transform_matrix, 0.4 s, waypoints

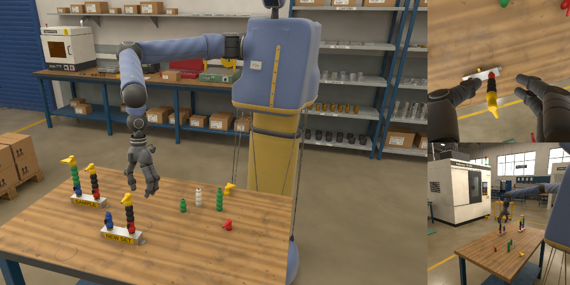R 905 -233 220, 15 8 -98, 13 99 11, 69, tips 0 -47 176, 15 44 178, -15 45 178. Camera 1694 483 867, -82 -42 -40, -46 89 1
matrix: -0.980 0.134 0.150 0.905 0.148 0.985 0.085 -0.233 -0.137 0.105 -0.985 0.220; gripper: 0.069; thumb: 0.000 -0.047 0.176; index: 0.015 0.044 0.178; middle: -0.015 0.045 0.178

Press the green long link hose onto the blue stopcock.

matrix: -0.793 0.607 -0.051 0.807 0.597 0.791 0.136 -0.185 0.123 0.078 -0.989 0.210; gripper: 0.070; index: 0.015 0.045 0.178; middle: -0.015 0.046 0.178
